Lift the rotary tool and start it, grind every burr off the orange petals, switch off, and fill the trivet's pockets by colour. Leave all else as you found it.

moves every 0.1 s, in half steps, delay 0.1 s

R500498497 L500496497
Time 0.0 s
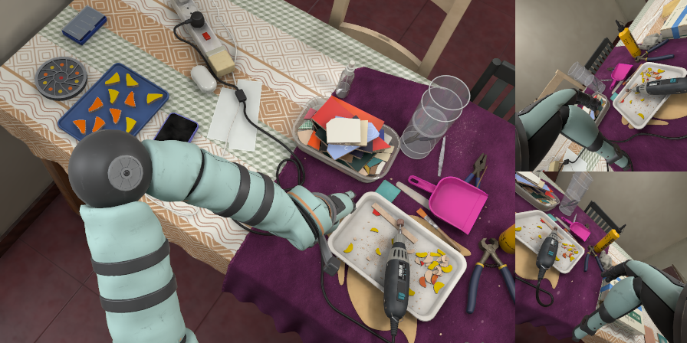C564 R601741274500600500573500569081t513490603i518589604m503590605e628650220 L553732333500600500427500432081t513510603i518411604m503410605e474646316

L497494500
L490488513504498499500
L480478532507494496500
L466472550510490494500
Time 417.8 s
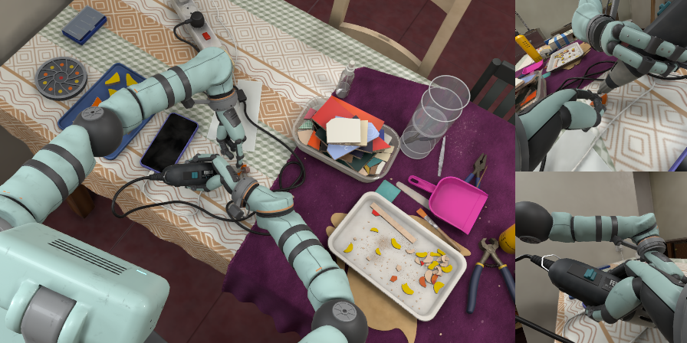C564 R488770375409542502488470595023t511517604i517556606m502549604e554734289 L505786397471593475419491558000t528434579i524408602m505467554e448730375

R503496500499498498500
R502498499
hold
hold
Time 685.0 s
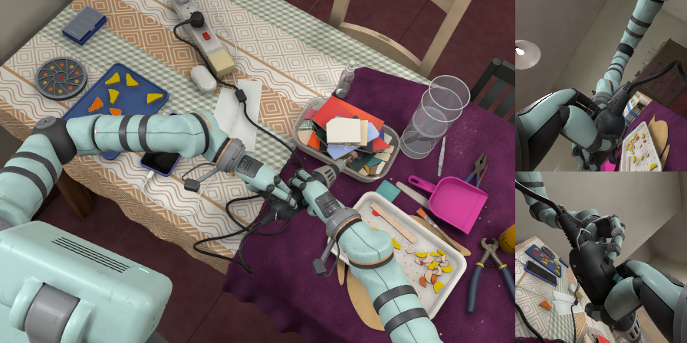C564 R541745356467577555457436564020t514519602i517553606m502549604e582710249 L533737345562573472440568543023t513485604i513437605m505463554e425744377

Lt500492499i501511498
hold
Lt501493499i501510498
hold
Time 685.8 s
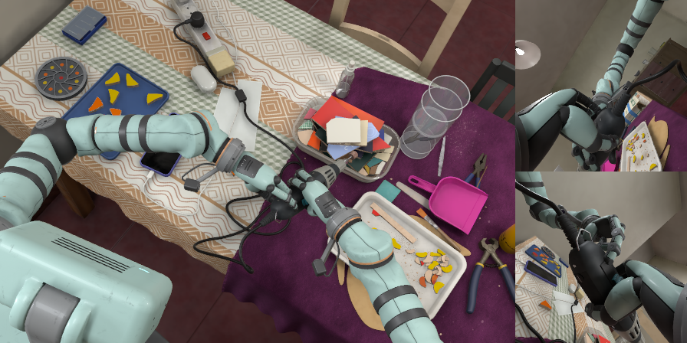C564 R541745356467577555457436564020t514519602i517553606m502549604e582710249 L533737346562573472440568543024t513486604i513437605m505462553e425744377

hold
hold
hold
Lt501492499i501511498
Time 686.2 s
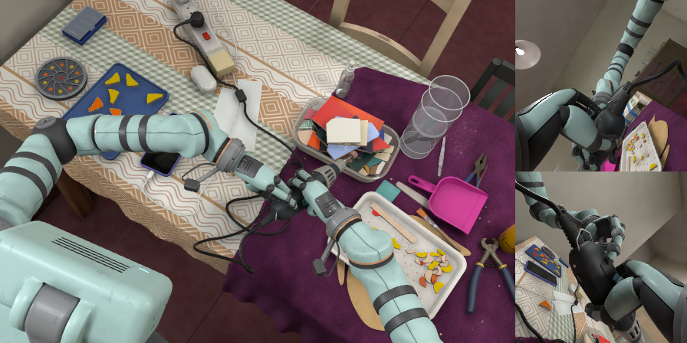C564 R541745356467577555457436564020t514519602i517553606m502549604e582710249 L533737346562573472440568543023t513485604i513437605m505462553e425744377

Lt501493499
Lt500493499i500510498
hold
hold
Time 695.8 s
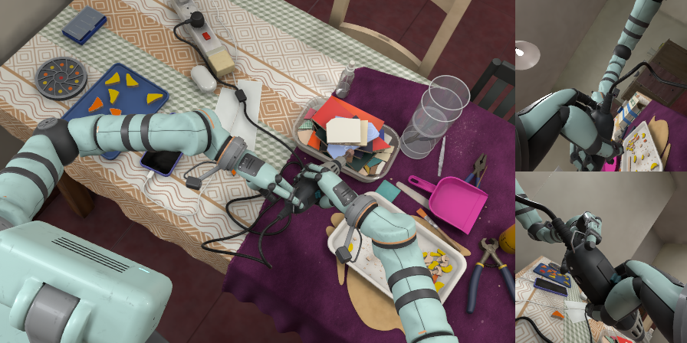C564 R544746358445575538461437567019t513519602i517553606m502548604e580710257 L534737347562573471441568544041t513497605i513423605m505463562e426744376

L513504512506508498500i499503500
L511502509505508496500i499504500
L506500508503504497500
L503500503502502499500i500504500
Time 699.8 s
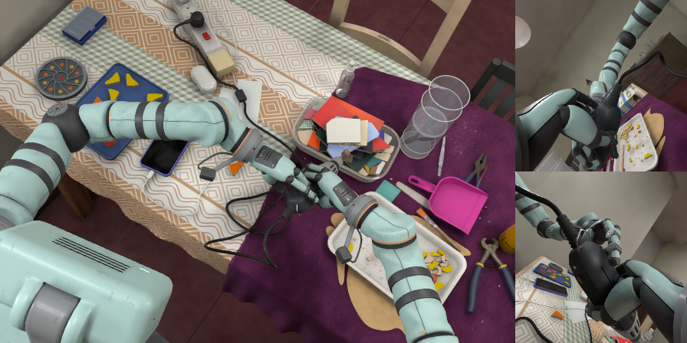C564 R544745358445574538461437567019t513519602i517553606m502548604e580709257 L539737349551581472429559539025t513479605i513420606m505463562e432735379

Lt501488496i501515501m500500498
Lt502478492i501527499m500500497
R499494498 Lt503473488i502532496
R500496500 Lt503473488m500500497
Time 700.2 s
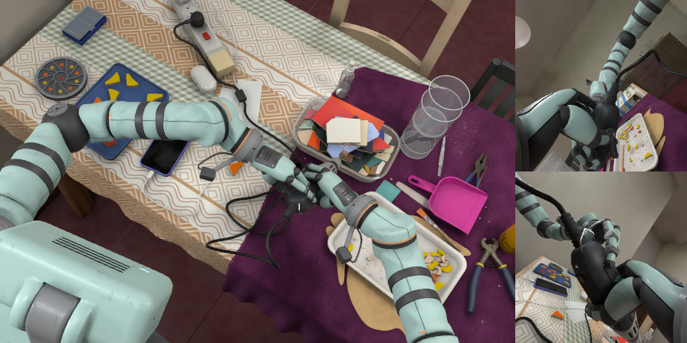C564 R544745358445574538461437567019t514519602i517553606m502549604e580709257 L539737349551581472429559539018t513475603i513426606m505463561e432735379

R500496500 Lt503473488i503531495
R501496502 Lm500500497
R501496502
R501498502 Lm500500497
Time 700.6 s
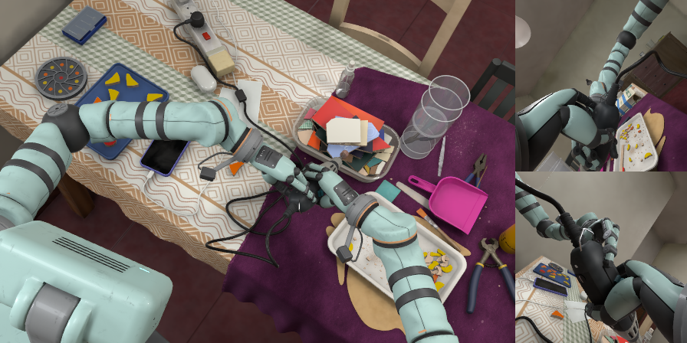C564 R544746359445574538461437567019t514519602i517553606m502549604e580710257 L539737349551581472429558539017t513474603i513427606m505463557e432735379

R503498503
R503498503
R501498504 Lm500499498
R501500504
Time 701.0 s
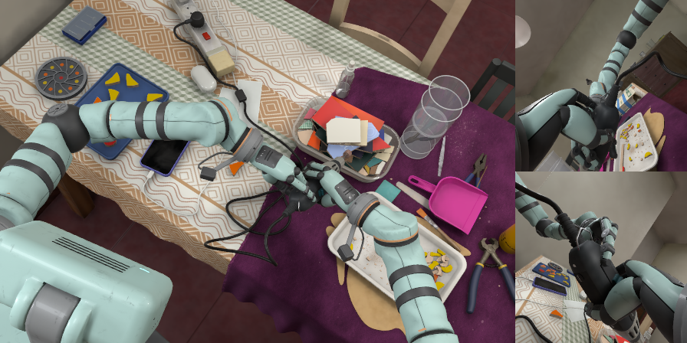C564 R545746359445574538461437567019t515519602i518553606m502549604e580710258 L539737350551581472429558539017t511475604i513427606m505463555e432735379

R503500503
R503500503
R503500503
R503500503 Lt507472487
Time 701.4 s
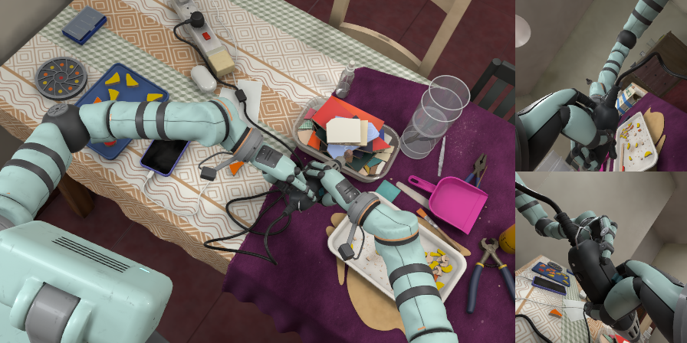C564 R545746360445574538461437567019t516519602i518553606m502548604e579710259 L539737350551581472429558539018t510475604i512427606m505462553e432735379

hold
hold
hold
Rt496510498
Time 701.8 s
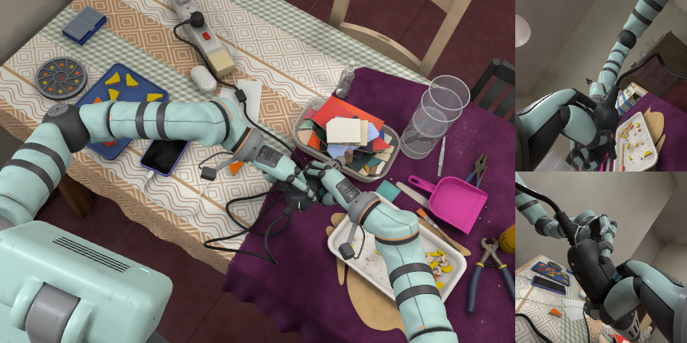C564 R545746360446575539461437567019t517519602i518553606m502548604e579710259 L540738350551581472429558539018t510475603i512427606m505462553e432735379

Rt495510498
Lt509472487
hold
Rt495510498
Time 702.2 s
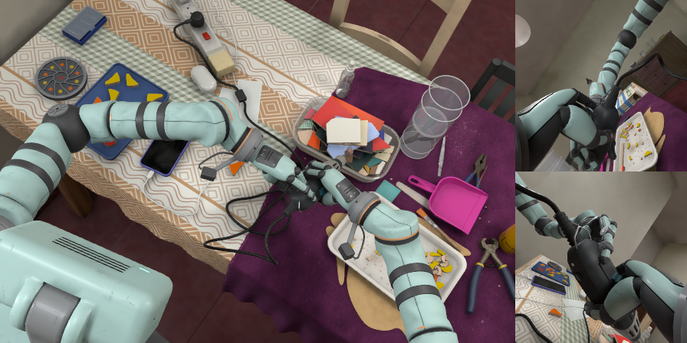C564 R545746360446575539461437567019t516519602i518553606m502548604e579710259 L540738350551581472429558539018t510475604i512427606m505462553e432735379

R501498502
hold
hold
hold
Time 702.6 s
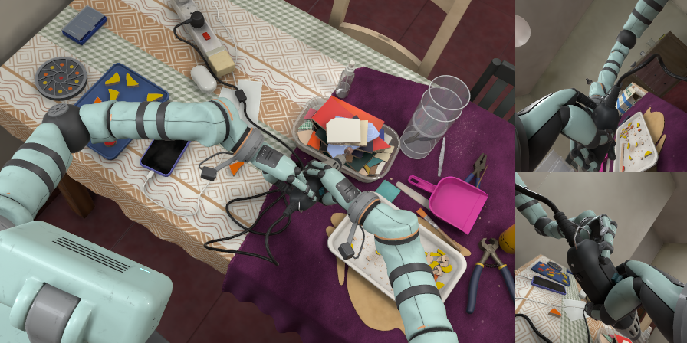C564 R545746360446575539461437567019t515519602i518553606m502548604e579710259 L540738350551581472429558539018t511475604i512428606m505462553e432735379

hold
hold
R503500503
R504500505
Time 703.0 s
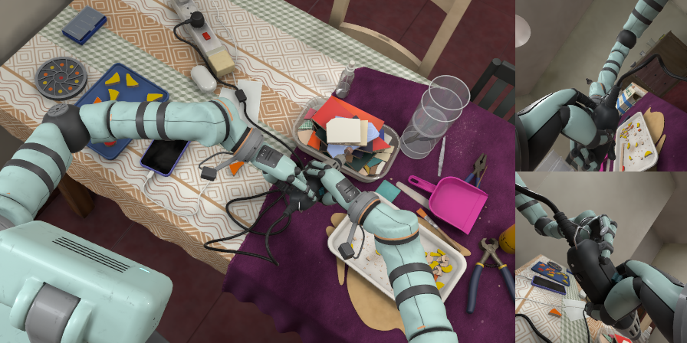C564 R545746360446575539461437567019t515519602i518553606m502548604e579710259 L540738350551581472429558539018t511475604i512428606m505462553e432735379

R507500505
R507500505
R504500505
R504500505 Lt510470486i503531494
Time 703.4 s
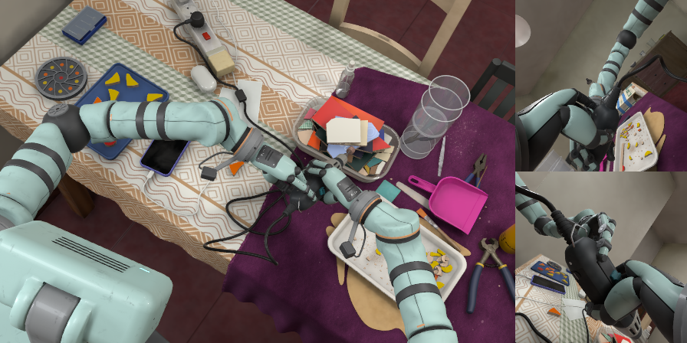C564 R546747361446575539461437567018t514520602i518553606m502548604e579711260 L540738350551581472429558539017t511475604i512428606m505462553e432735379

hold
R503500503
hold
R503498500
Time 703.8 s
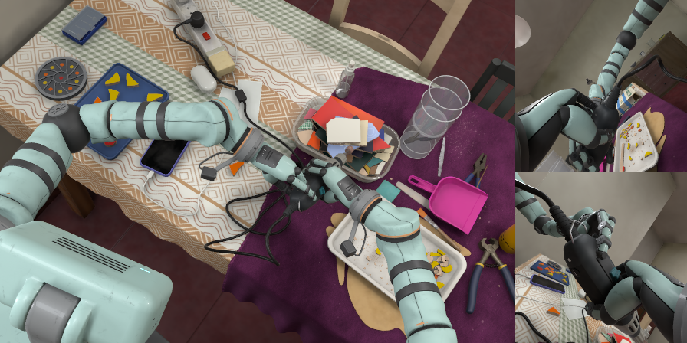C564 R546747362446575539461437567018t514520602i518553606m502548604e579711260 L540737350551581472429558539017t511475604i511428606m505462553e432735379

hold
hold
hold
hold
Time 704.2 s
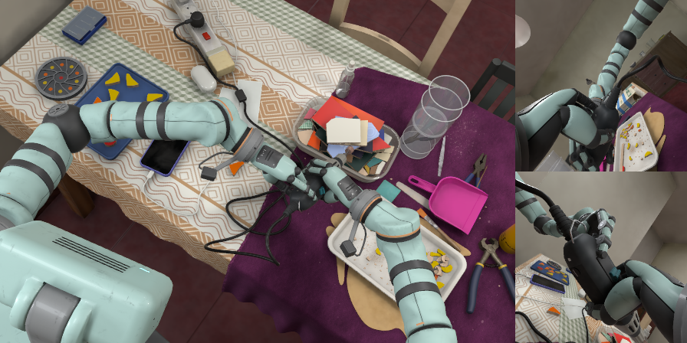C564 R546747362446575539461437567018t514520602i518553606m502548604e579711260 L540737350551581472429558539017t512475604i511428606m505462553e432735379

hold
Rt498509498
Rt497509498
Rt495509498
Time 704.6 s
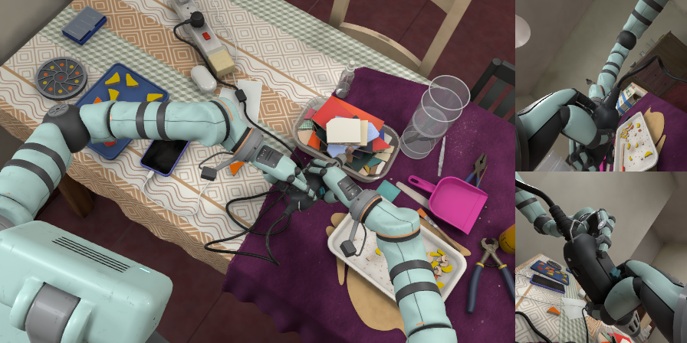C564 R546747362446575539461437567018t514520602i518553606m502548604e579711260 L540737350551581472429558539017t512475604i511428606m505462553e432735379

Rt494509498
Rt493510498
Rt493510497
hold
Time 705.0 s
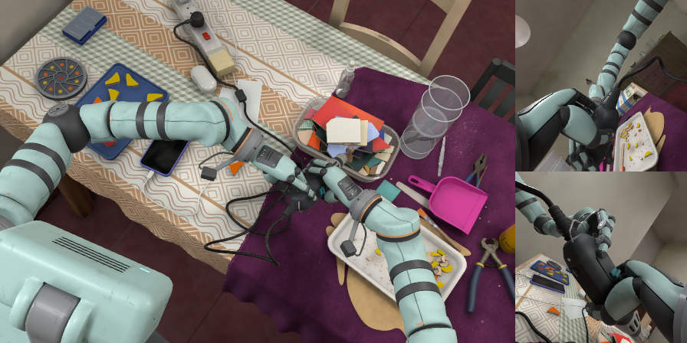C564 R547747362446575538461437567018t512520602i518553606m502548604e579711260 L540737350551581472429558539017t512475604i511428606m505462553e432735379

hold
hold
hold
hold
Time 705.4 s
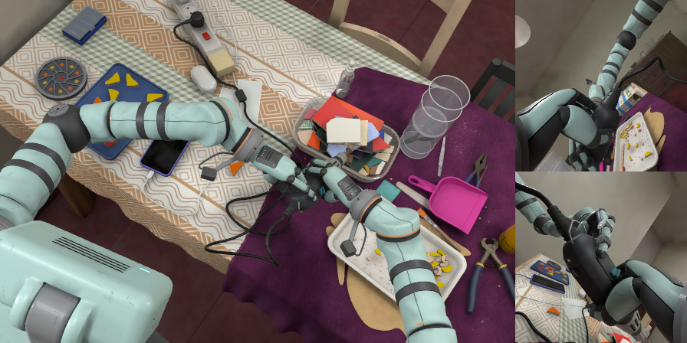C564 R546747362446575538461437568017t510521602i518553606m502548604e579711260 L540737350551581472429558539017t512475604i511428606m505462553e432735379

Lt507470486
hold
hold
hold
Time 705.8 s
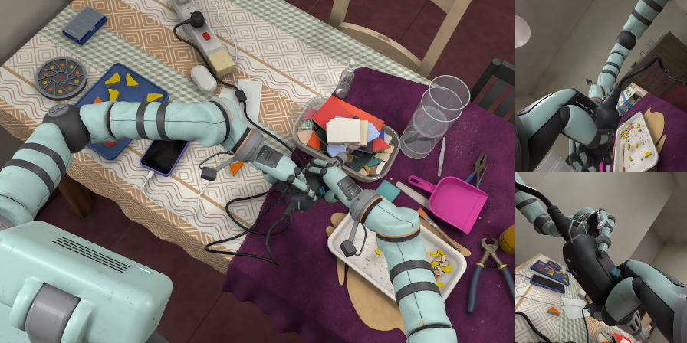C564 R547747362446575538461437568017t510521602i518553606m502548604e579711260 L540737350551581472429558539017t512475604i511428606m505462553e432735379

hold
hold
hold
hold
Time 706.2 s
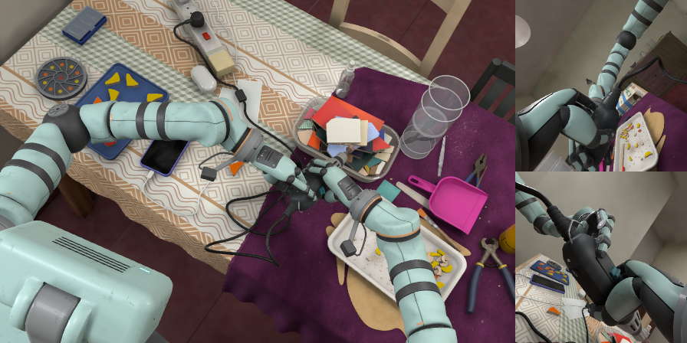C564 R547747362446575538461437568017t510521602i518553606m502548604e579711260 L540738350551581472429558539017t512475604i511428606m505462553e432735379

hold
hold
hold
hold
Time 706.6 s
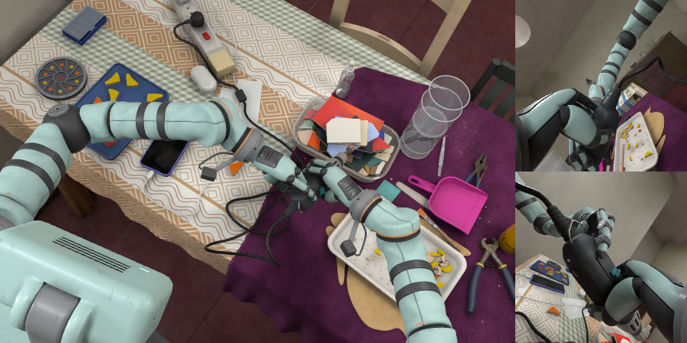C564 R547747362446575538461437568017t510521602i518553606m502548604e579711260 L540737350551581472429558539017t512475604i511428606m505462553e432735379

hold
hold
hold
hold
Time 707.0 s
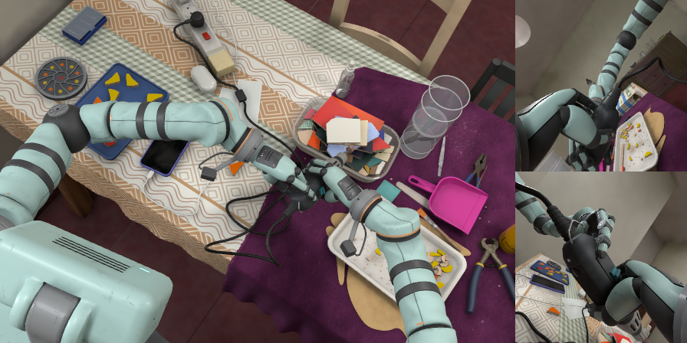C564 R547747362446575538461437568017t510521602i518553606m502548604e579711260 L540737350551581472429558539017t512475604i511428606m505462553e432735379

hold
hold
hold
hold
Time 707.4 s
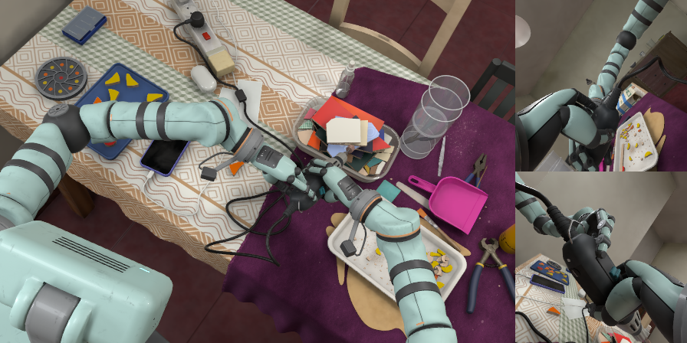C564 R547747362446575538461437568017t510521602i518553606m502548604e579711260 L540737350551581472429558539017t512475604i511428606m505462553e432735379

hold
R503498500498498501500t502508499
R504498502t503508499
R504498502498498501500t504508499
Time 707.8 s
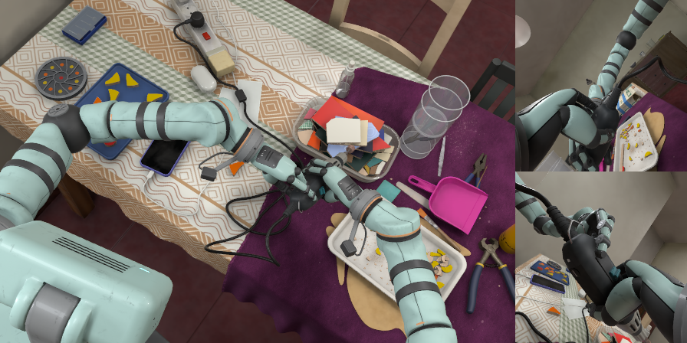C564 R547747362445575538462437568018t512520602i518552606m502548604e579711261 L540737350551581472429558539017t511475604i511428606m505462553e432735379

R504498502500496503500t500509498 L495492494
R505498503498496504500t497509498
R505500503t494509498
R505500503497498503500
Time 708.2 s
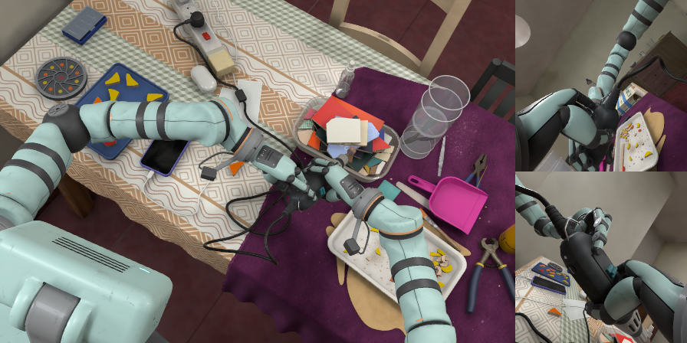C564 R547747362443574536461437567018t515520602i518552606m502548604e578711262 L540737350551581472429558539017t511475604i511428606m505462553e432735379

R505500503497498503500
R505498503498498504500
R505498503498498504500
R505498503497496503500
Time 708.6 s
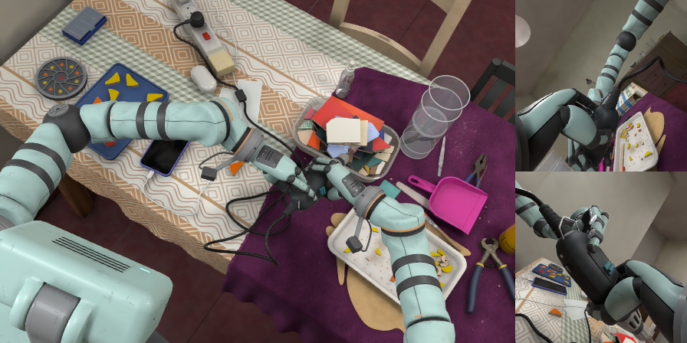C564 R548748363441573535462437568017t512521602i518552606m502548604e578712264 L540737350551581472429558539017t511475604i511428606m505462553e432735379

hold
hold
hold
Rt500507499
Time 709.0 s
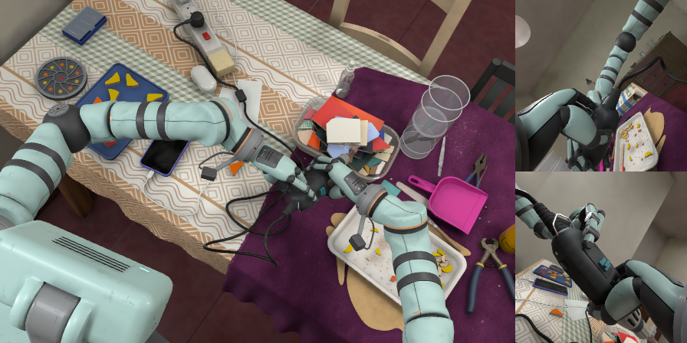C564 R548748364440573533462438568016t512521602i518552606m502548604e577712265 L540737350551581472429558539017t511475604i511428606m505462553e432735379

hold
hold
hold
Rt497508498
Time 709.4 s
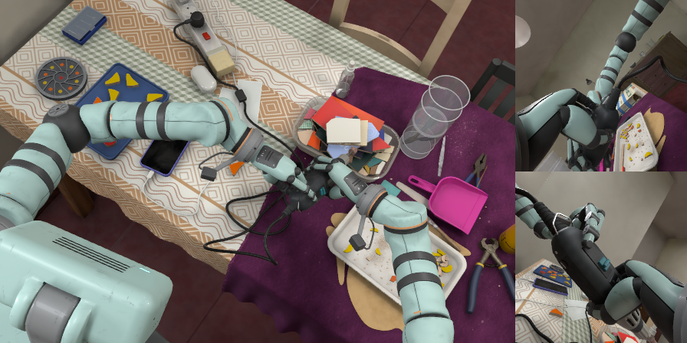C564 R548748364440573533462438568017t513521602i518552606m502548604e577712265 L540737350551581472429558539017t511475604i511428606m505462553e432735379

Rt496508498
hold
hold
hold
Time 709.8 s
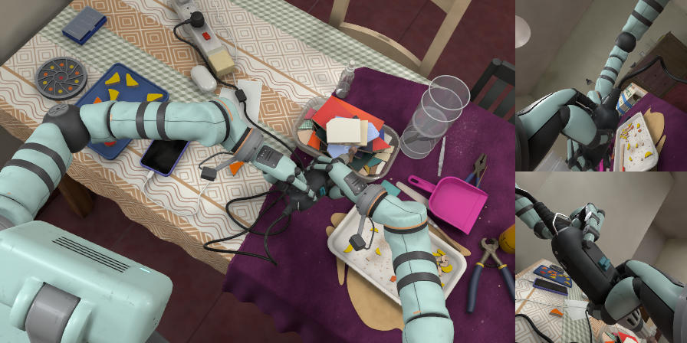C564 R548748364440573533462438568016t512521602i518552606m502548604e577712265 L540737350551581472429558539017t511475604i511428606m505462553e432735379

hold
hold
hold
hold
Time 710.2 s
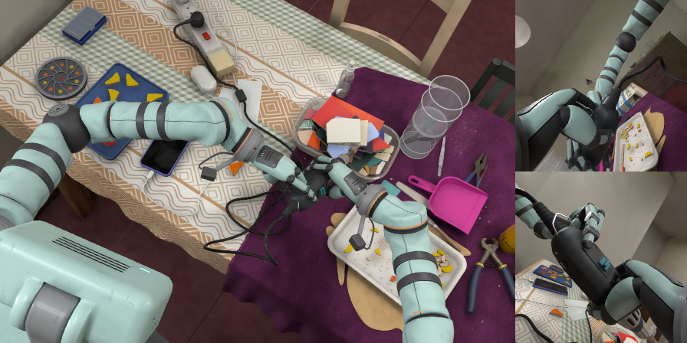C564 R548748364440573533462438568016t512521602i518552606m502548604e577712265 L540737350551581472429558539017t511475604i511428606m505462553e432735379

hold
hold
hold
hold
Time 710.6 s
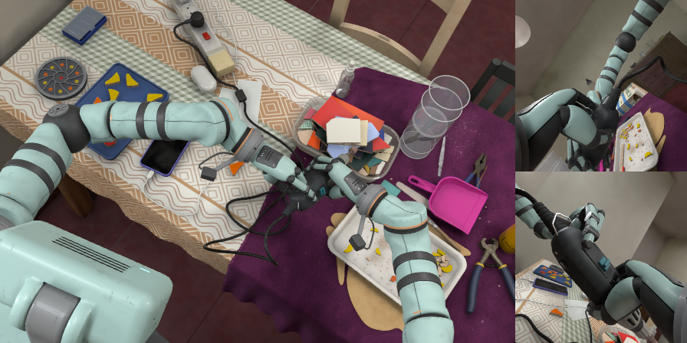C564 R548748364440573533462438568016t512521602i518552606m502548604e577712265 L540737350551581472429558539017t511475604i511428606m505462553e432735379

hold
hold
hold
hold
